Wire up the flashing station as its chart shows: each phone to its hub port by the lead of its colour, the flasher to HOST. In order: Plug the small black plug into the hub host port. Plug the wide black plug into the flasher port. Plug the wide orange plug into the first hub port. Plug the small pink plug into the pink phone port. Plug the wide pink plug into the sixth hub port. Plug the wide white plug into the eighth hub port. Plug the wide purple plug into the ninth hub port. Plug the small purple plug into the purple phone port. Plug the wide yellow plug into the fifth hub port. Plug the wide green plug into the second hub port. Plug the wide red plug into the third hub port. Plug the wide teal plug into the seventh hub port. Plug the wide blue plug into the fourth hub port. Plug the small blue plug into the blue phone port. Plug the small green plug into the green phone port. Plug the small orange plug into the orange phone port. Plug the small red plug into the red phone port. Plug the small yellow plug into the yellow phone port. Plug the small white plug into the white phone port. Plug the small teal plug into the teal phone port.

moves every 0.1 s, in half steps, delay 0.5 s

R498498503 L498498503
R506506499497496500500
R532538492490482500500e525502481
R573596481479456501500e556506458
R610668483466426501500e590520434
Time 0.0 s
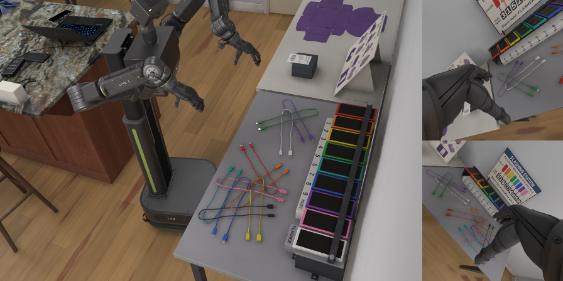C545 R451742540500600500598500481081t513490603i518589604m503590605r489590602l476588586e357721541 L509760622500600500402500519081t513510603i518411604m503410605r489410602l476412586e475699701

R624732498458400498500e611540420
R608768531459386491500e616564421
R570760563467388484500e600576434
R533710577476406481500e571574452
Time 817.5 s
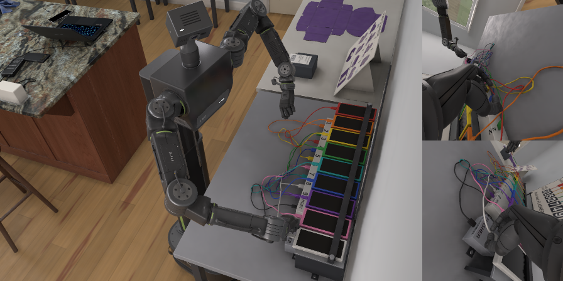C545 R529814442519598492540500592000t514529590i516545592m505537563r492534556l482533550e447745438 L552811589531593481545503589013t514478590i514442592m506463563r491466556l482467550e520725666

R513498493t502517489m500500497l501501498
R513502493t501517489i504484487r500500498
R512500494t501516490m500500497r500500498l500500498
R511498493r500500498l500500498
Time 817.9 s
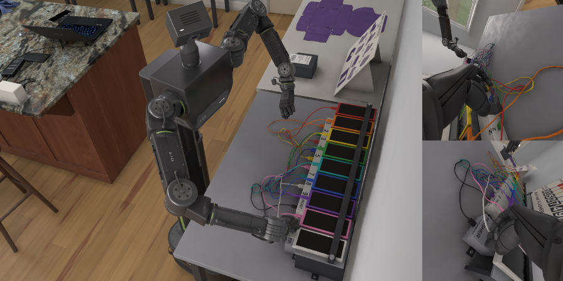C545 R530814441519598492540500592000t515530591i516544592m505537562r492534555l482533549e447746439 L552811589531593481545503589013t514478590i514442592m506463563r491466556l482467550e520725666

hold
Rm500500498r500500498l500500498
hold
hold
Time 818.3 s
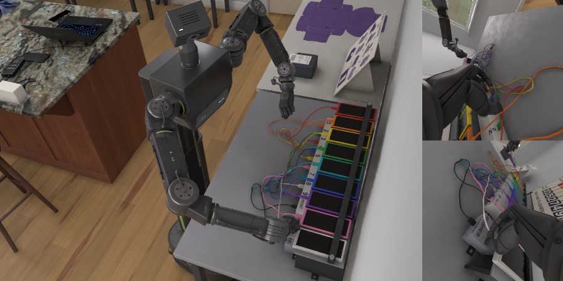C545 R530815441519598492540500592000t517532590i516543592m505537558r492534552l483534547e449746439 L551811589531593481545503589013t514478590i514442592m506463563r491466556l482467550e521725666

R504498498t500513492i503487490m500500499 L508498496498492493500t500503501i500498500
R497498500500500500500t498503498i500499496m500500502r500500502l500500501e495490496 L515498494496484486500
R496498502t497490501i498514500m500500504r500501504l500500503 L521498493493476479500t500503500
R493496502t497484502i498520500r500501504 L522494495491472475500
R487484507t497482502i497520500m500500502r500500503 L521492493491472473500
R474470510t498488501i499510500m500500504r500499502l500500501 L518492494493472474500
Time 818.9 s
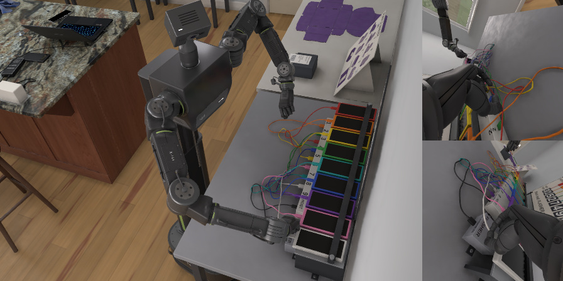C545 R530815441519598492540500592000t517532590i516543592m505537555r492534549l482533544e449746439 L551811589531593481545503589013t514478590i514442592m506463563r491466556l482467550e520725666

R453456509500508500500t499496499r500500502l500500501 L523496490494476472500
R427444506498520499500t500501499i500499500r500500502l500500501 L534502489495482468500
R397438498498536496500i500499500l500500501 L544506489495498471500
R374434492498552496500l501500502 L547510489496516476500
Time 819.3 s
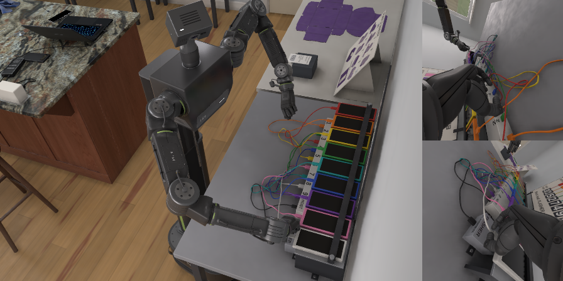C545 R530815441519598492540500592014t514521591i514558592m505537559r492534553l482533547e448745438 L556810588544588483533502594017t514481590i514440592m506463563r491466556l482467550e522721666

R365436491499558494500 L544512489497530485500
R368440490499560494500l500500501 L543516491500536490500
R389452492498550496500 L541516494502536494500
R418462491500538497500 L535516494501534496500
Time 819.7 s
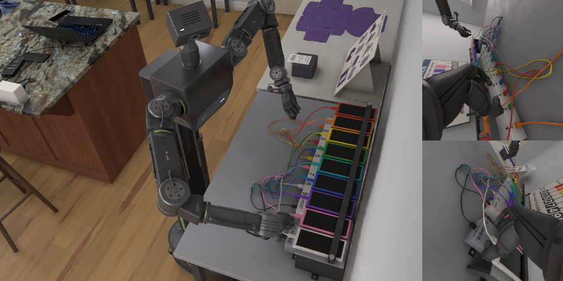C545 R522807442519598489546501589023t513515591i513564591m505537562r492534555l482533548e433739435 L561810586560579486521501598017t514481590i514440592m506463563r491466556l482467550e531718661

R450476496500524497500 L524512496501526498500
R474488497500512500500
hold
L499500502
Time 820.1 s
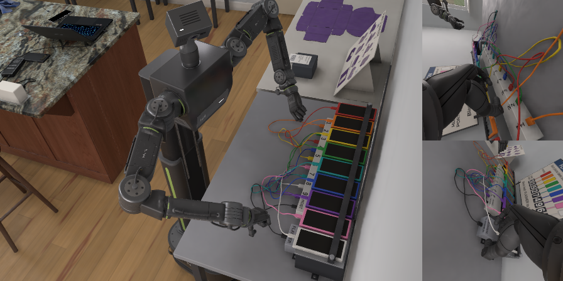C545 R501797440517597482572501570022t513516590i513563591m505537562r492534556l482533550e406731438 L569812584563573474537501593017t514481590i514440592m506463563r491466556l482467550e535721659

hold
hold
hold
hold
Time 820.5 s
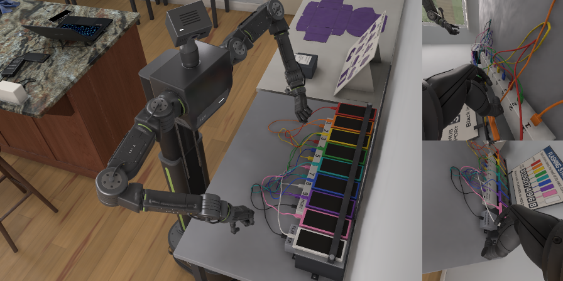C545 R492793439516597479580500559022t513516590i513563591m505537562r492534556l482533550e398729441 L573814583560572466549500587017t514481590i514440592m506463563r491466556l482467550e539721657

hold
L499498502
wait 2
L503514500t500499500i500501500
L508530496
L513542493
L516546492
L516546492
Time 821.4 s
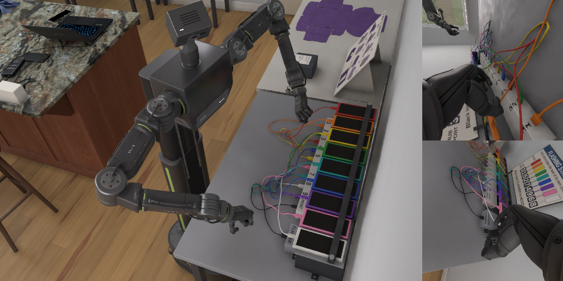C545 R492793439515597479581500559022t513516590i513563591m505537562r492534556l482533550e398729441 L573814583560572466549500587017t514481590i514440592m506463563r491466556l482467550e538721657

L514542496
L514538496
L512534497
L511532496
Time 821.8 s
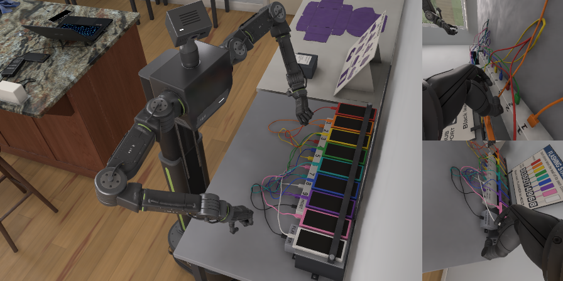C545 R492793439515597479581500559022t513516590i513563591m505537562r492534556l482533550e398729441 L575818582560572466549500587016t514481590i514441592m506463563r491466556l482467550e541726655

L512530497
L511528496
L511528496
L511528496
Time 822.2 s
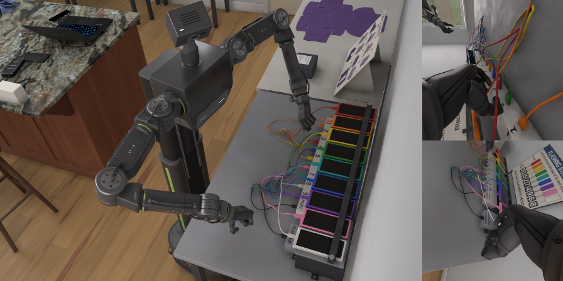C545 R492793439515597479581500559022t513516590i513563591m505537562r492534556l482533550e398729441 L577826581560572466549500587016t514481590i514441592m506463563r491466556l482467550e545732652

L511526496
L507516498
L503508500
hold
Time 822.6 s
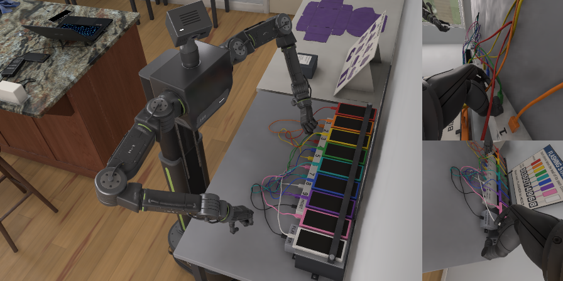C545 R492793439515597479581500559022t513516590i513563591m505537562r492534556l482533550e398729441 L580831580560572466549500587016t514481590i514441592m506463563r491466556l482467550e546736649

hold
hold
L497496498498496499500t500495500i500505500
L495494496498494499500
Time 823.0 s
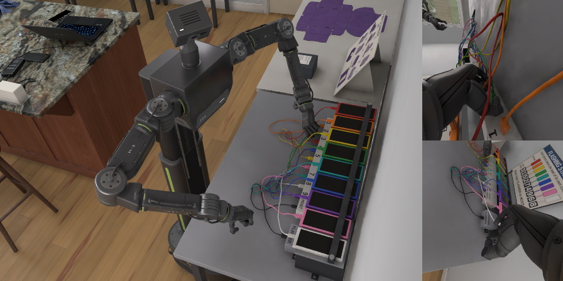C545 R492793439515597479581500559022t513516590i513563591m505537562r492534556l482533550e398729441 L581835579560572466549500587016t514481590i514441592m506463563r491466556l482467550e548739647

L494494498i500505500
Li500505500
L497498500500498500500t500498500i500505500
Lt500498500i501505500
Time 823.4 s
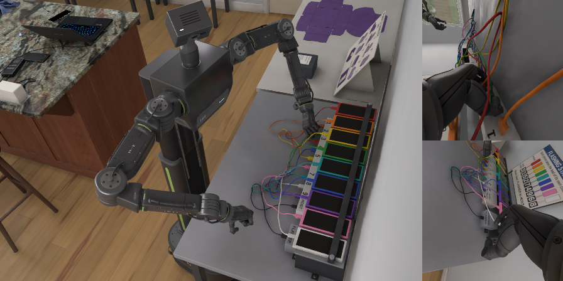C545 R492793439515597479581500559022t513516590i513563591m505537562r492534556l482533550e398729441 L581835579560572466549500587014t514480590i514442592m506463563r491466556l482467550e548739647

Lt501497500i501505500
Lt500502500i501505500
Li500505500
Lt500497499i500504498
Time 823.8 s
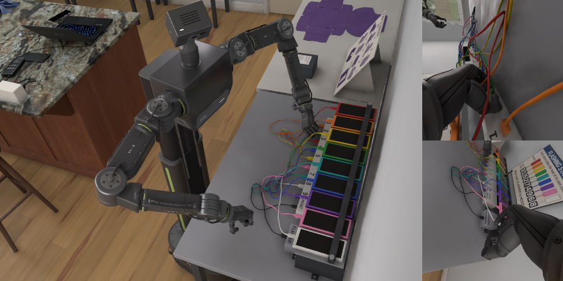C545 R492793439515597479581500559022t513516590i513563591m505537562r492534556l482533550e398729441 L581834579561572467547500588007t514475590i515449592m506463563r491466556l482467550e547739648

L502500504t501489496i502508494m500500498r500500498l501500498
L505500507t502482492i503513490m500500497
L508500503t502481490i502515489r500500497
L508498499m500500497l501500498
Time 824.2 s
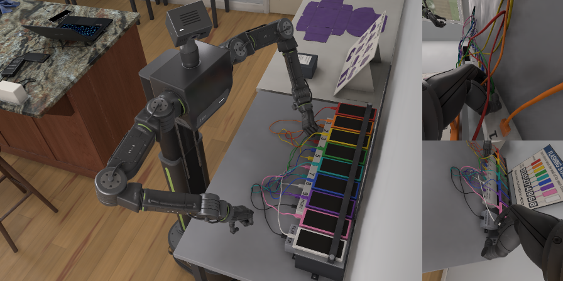C545 R492793439515597479581500559022t513516590i513563591m505537562r492534556l482533550e398729441 L581834579561572468546500589004t514476591i516454592m506463563r491466556l482467550e547739648

L509496495m500500497r500500498
L512496491r500500498l500500498
L512500491t503482491m500500497r500500498l500500498
L512502491r500500498
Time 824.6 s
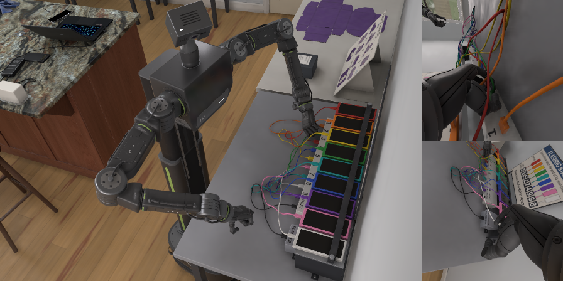C545 R492793439515597479581500559022t513516590i513563591m505537562r492534556l482533550e398729441 L582835580561572468546500589002t514474590i517456591m506463560r492466554l482467548e547739648

L510502490
L510500490t502482490m500500498r500500498l500499498
hold
hold
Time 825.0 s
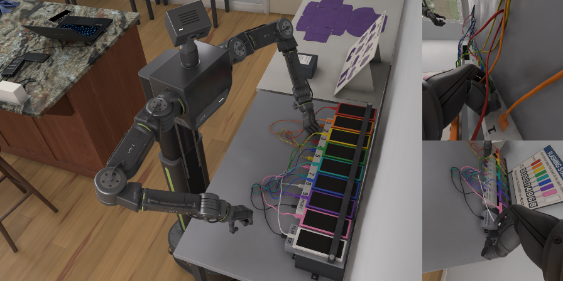C545 R492793439515597479581500559022t513516590i513563591m505537562r492534556l482533550e398729441 L582834580561572468546500589001t514473590i517457590m506463557r492466551l482467546e547739648

Li502513492m500499498r500499499l500499499
Lm500499499
L506498492t501487494i501507496m500500501r500500501l500500501
L502498494498502499500t500498499i499494501m500500505r500500503l501502502
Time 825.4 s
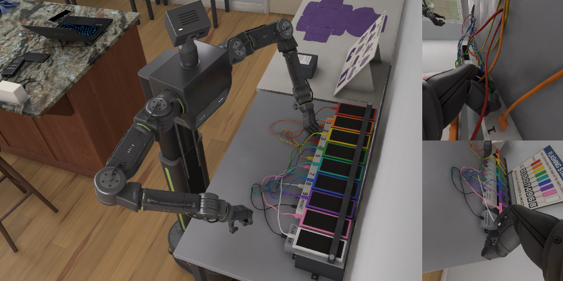C545 R492793439515597479581500559022t513516590i513563591m505537562r492534556l482533550e398729441 L582835580562572468546500589001t515473591i517457589m506463554r492467549l482466544e548739647

L498498496498504499500t500507500i498484502m500502507l500501504
L494498498t499509501i497483502m500501505r500500506l500501503
L492498501t499510501i497484502m500500505
L489496504500502500500t499504500i498493501l500500501
L484480508t500500499i500499500l500500501
L478462508i500502500l500500501
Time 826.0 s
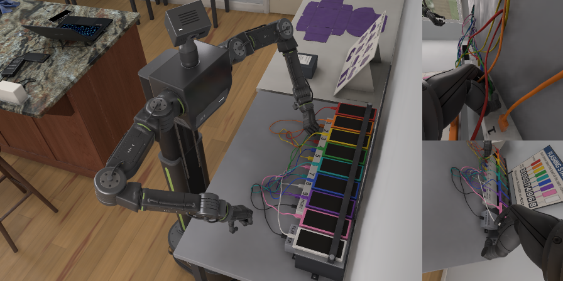C545 R492793439515597479581500559022t513516590i513563591m505537562r492534556l482533550e398729441 L582835580562572468546500589002t515473590i516454589m506463556r492466550l482467545e548739647

L475446509i500502500l500500501
L471436511l501500502
L471426511i500501500l501500502
L471420511
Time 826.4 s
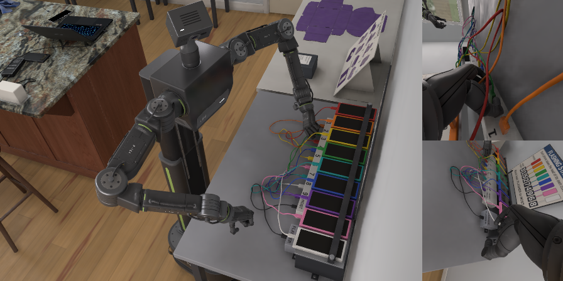C545 R492794439515597479581500559022t513516590i513563591m505537562r492534556l482533550e398729441 L582834579561572467548500588019t514482591i514438592m506463562r492466555l482467548e547738648

L474422510
L478430508
L485452506
hold
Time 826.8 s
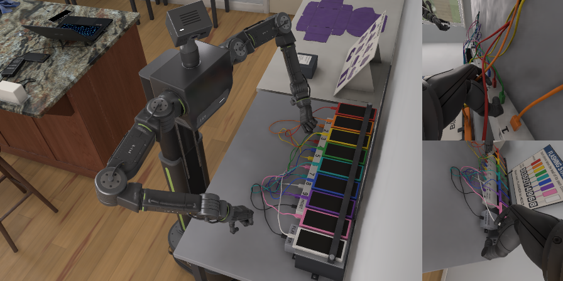C545 R492793439515597479581500559022t513516590i513563591m505537562r492534556l482533550e398729441 L578826581561572467548500588017t514481590i514440591m506463562r492466556l482467549e543730653

hold
hold
hold
hold
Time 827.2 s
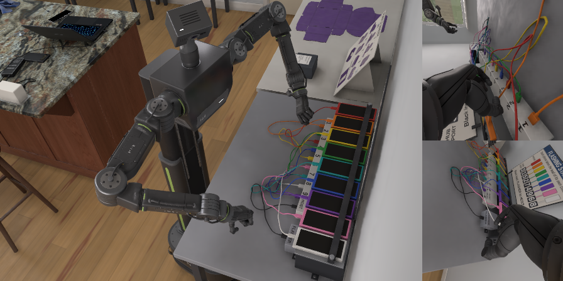C545 R492793439515597479581500559022t513516590i513563591m505537562r492534556l482533550e398729441 L574813583561572467548500588017t514481590i514440591m506463562r492466556l482467550e539720657

L491488508t500504500i500497500
L481476518e477478513
L467458532
L455442544
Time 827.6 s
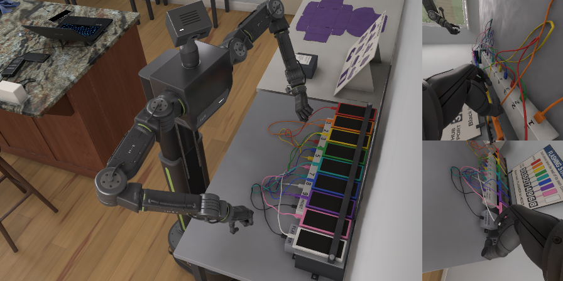C545 R492793439515597479581500559022t513516590i513563591m505537562r492534556l482533550e398729441 L573811583561572467548500588017t514481590i514440591m506463562r492466556l482467550e538720657

L446432552
L446432552
L453442544
L466456534
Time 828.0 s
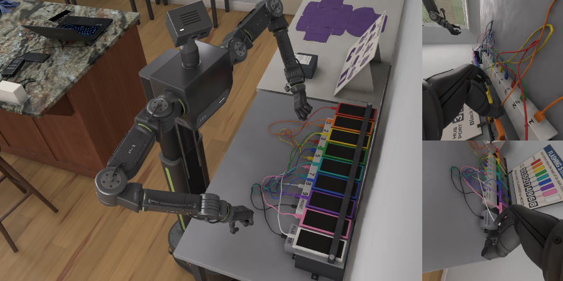C545 R492794439515597479581500559022t513516590i513563591m505537562r492534556l482533550e398729441 L571808585561572467548500588022t514485590i514437591m506463562r492466556l482467550e535716659

L480474520
hold
hold
hold
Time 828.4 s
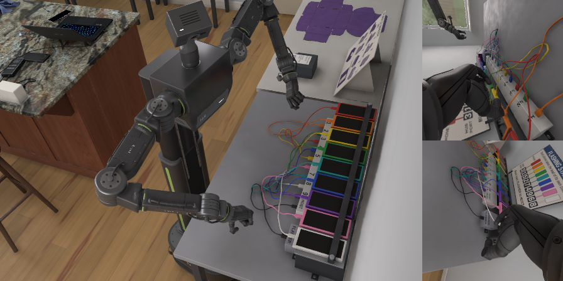C545 R492793439515597479581500559022t513516590i513563591m505537562r492534556l482533550e398729441 L563797593561572467548500588022t514485590i514437591m506463562r492466556l482467550e525702661

hold
hold
hold
hold
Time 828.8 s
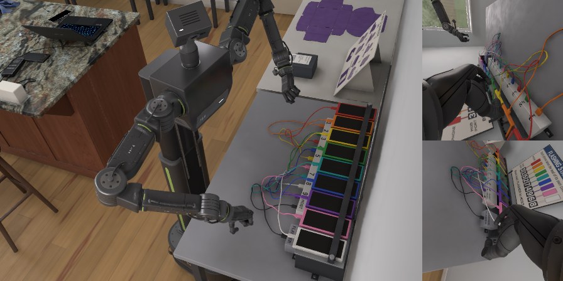C545 R492793439515597479581500559022t513516590i513563591m505537562r492534556l482533550e398729441 L560794596561572467548500588022t514485590i514437591m506463562r492466556l482467550e523698660

hold
hold
hold
hold
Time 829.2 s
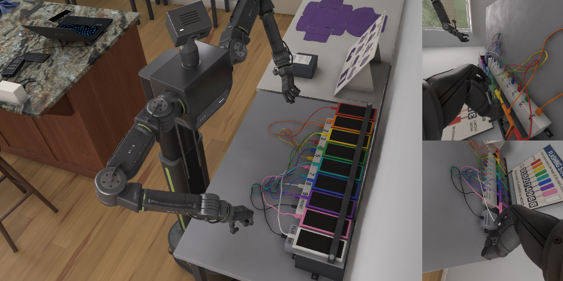C545 R492793439515597479581500559022t513516590i513563591m505537562r492534556l482533550e398729441 L560794596561572466548500588022t514485590i514437591m506463562r492466556l482467550e523698660

hold
hold
hold
hold
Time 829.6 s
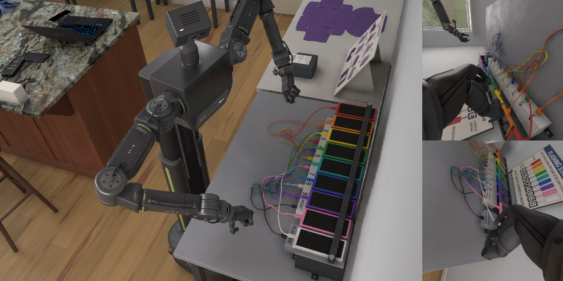C545 R492793439515597479581500559022t513516590i513563591m505537562r492534556l482533550e398729441 L560794596561572467548500588022t514485590i514437591m506463562r492466556l482467550e523698660

done
